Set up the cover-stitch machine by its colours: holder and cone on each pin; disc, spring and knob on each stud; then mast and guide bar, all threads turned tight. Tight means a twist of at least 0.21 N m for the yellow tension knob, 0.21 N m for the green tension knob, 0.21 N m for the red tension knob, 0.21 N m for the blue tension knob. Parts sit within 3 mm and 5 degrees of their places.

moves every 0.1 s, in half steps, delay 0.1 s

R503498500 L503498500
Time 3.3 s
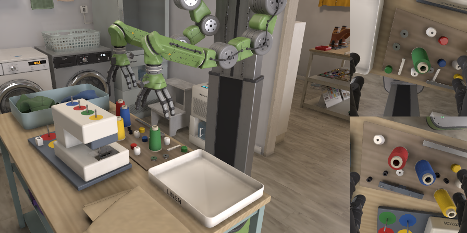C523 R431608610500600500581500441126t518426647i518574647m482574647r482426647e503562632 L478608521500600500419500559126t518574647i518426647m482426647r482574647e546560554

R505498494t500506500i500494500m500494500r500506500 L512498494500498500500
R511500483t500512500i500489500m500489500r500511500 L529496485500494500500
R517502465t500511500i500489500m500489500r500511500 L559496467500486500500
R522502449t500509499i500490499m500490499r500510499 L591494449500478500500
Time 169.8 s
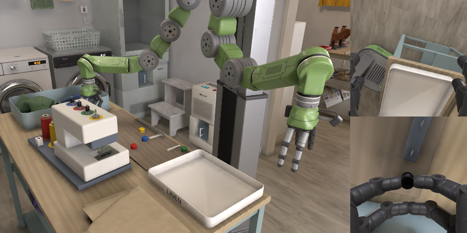C523 R391643610499600500445500417009t518487630i518512630m482506627r482494627e469579614 L584605434500600500439500421126t518574647i518426647m482426647r482574647e554564501

R535412403500444497500t500507496i500490494m500497498r500504498
R537416400501432498500t500506497i500491495m500498499r500502498
R537418397498422499500t500505497i500492496m500499500r500501499
R537420397500416497500i500493496m500499500
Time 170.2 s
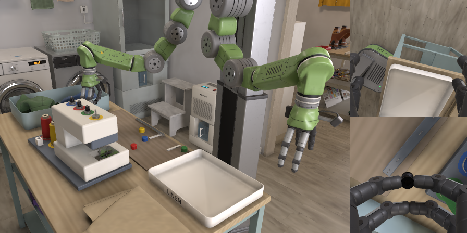C523 R399624588499600500490500401010t518486630i518512631m482506628r482494628e472580606 L584605434500600500439500421126t518574647i518426647m482426647r482574647e554564501

R538424395500416497500t500504498m500499500r500501500
R538426393500414497500m500500499
R538430390500414497500
R538436385498414499500
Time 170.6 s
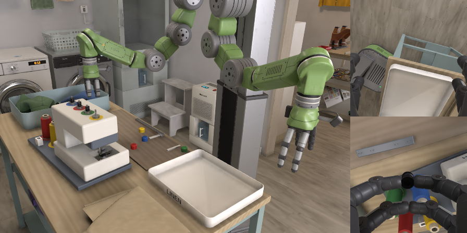C523 R407608565500600500551501414010t518486631i518512630m482507628r482493628e472573596 L584605434500600500439500421126t518574647i518426647m482426647r482574647e554564501

R538442385498416499500
R538446385500416500500t500505497i500492495m500498499r500502498
R538452383498416499500
R538460380498416499500i500491496m500497499r500503499
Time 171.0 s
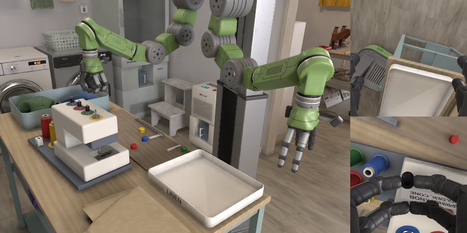C523 R416597539500600501593500462010t518486630i518512630m482507627r482494627e472562584 L584605434500600500439500421126t518574647i518426647m482426647r482574647e554564501

R536466376498418499500t500506497r500503499
R536474376497424500500i500490495m500496498r500504498
R536480376497436500500r500503498
R535484377499450502500i500491495m500497499
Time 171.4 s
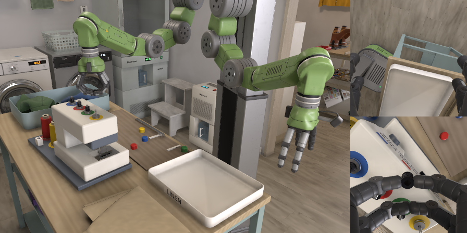C523 R424591511501600501598499518010t518486630i518512630m482507627r482494628e471552567 L584605434500600500439500421126t518574647i518426647m482426647r482574647e554564501

R532490381499466502500
R530498394497480500500t500505497i500492496m500498499r500501499
R522506423m500499499
R513514457496498502500
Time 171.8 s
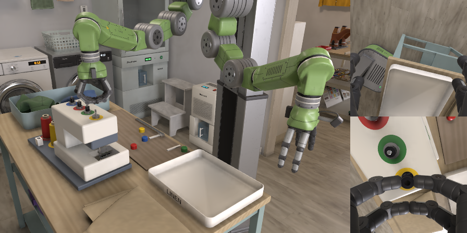C523 R430590489501600502593499536010t518486630i518512630m482507628r482494628e471542554 L584605433500600500439500421126t518574647i518426647m482426647r482574647e554564501

R505512484
Rr500502499
R499498504m500498499
Ri501491495
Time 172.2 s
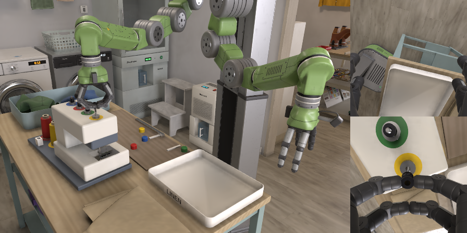C523 R431592485500600500593500536010t518486630i518512630m482507627r482494628e471538550 L584605434500600500439500421126t518574647i518426647m482426647r482574647e554564501

Ri501491495
Ri501491495
hold
R501500506
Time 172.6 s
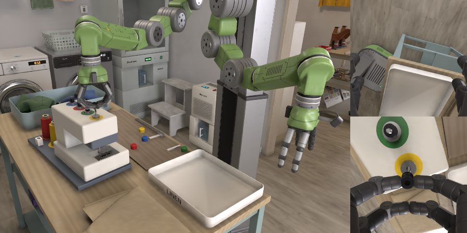C523 R431593485500600500593500536010t518486630i518512630m482507627r482494628e471538550 L584605434500600500439500421126t518574647i518426647m482426647r482574647e554564501

hold
hold
hold
hold
R505506504
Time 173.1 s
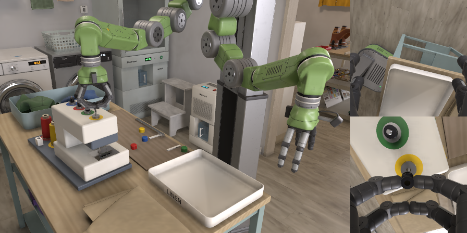C523 R431593485500600500593500536010t518486630i518512630m482507627r482494628e471539551 L584605434500600500439500421126t518574647i518426647m482426647r482574647e554564501

R505512504
R505516504
R503512502
R502506504
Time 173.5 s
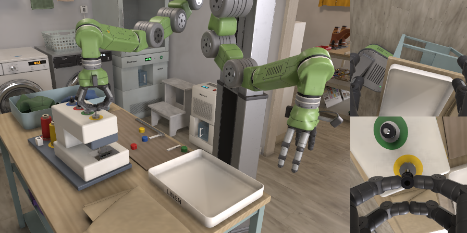C523 R431596485500600500593500536010t518486630i518512630m482507627r482494628e472540551 L584605434500600500439500421126t518574647i518426647m482426647r482574647e554564501

hold
hold
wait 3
R502496504
hold
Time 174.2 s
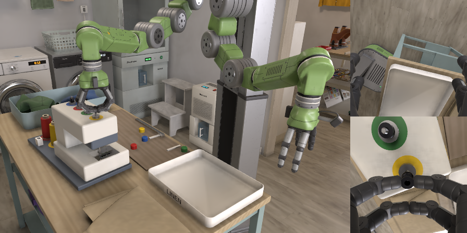C523 R431596485500600500593500536010t518486630i518512630m482507627r482494628e472540551 L584605434500600500439500421126t518574647i518426647m482426647r482574647e554564501

hold
hold
R502510504t500506497i501491496m500497499r500503499
R502522504i501491496
R502522504i501491496
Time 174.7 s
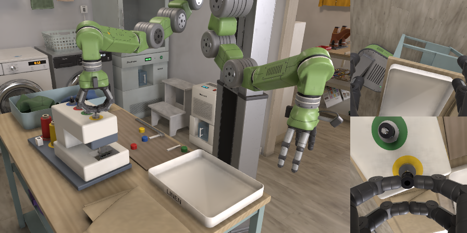C523 R431598485500600500593500536010t518486630i518512631m482507628r482494628e472541551 L584605434500600500439500421126t518574647i518426647m482426647r482574647e554564501

R503514502i501491495m500498499
R502506504t500505497i501492496r500502499
Ri501492496m500499499r500501499
R502500504i501493496
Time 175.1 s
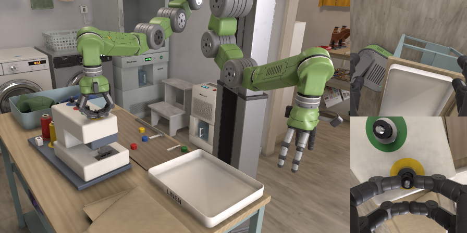C523 R431601485500600500593500536010t518486630i518512630m482507628r482494628e472542551 L584605434500600500439500421126t518574647i518426647m482426647r482574647e554564501

Ri502493496
Rt500504498i501494497
Rt500501500i500498500m500499500r500501500
R502498504t500499500i500500501m500501500r500499500
R502496504t500499500i500501500
R502494504t500498500i500502500m500502500r500498500
R502480501t500498499i500502499m500503500r500497500
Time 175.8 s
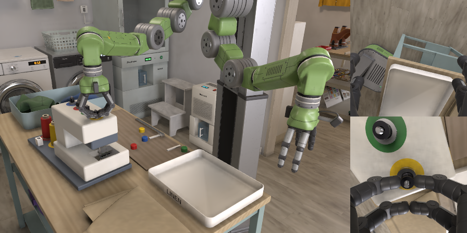C523 R431600486500600500593500536014t518484631i518514631m482508628r482492628e472542551 L584605434500600500439500421126t518574647i518426647m482426647r482574647e554564501

R500464503t500494500i500505500m500508501r500492501
R504448508500498500500i500507500m500510502r500489502
R507442513500496500500t500497500m500509502r500490502
R510452520i500503500
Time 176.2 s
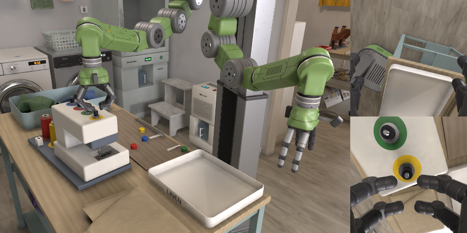C523 R432590486500600500593500537025t518479630i518520631m482518629r482482630e472540552 L584605434500600500439500421126t518574647i518426647m482426647r482574647e554564501

R513472528500498500500m500503501
R515492532
R513506528501498498500
R509508517
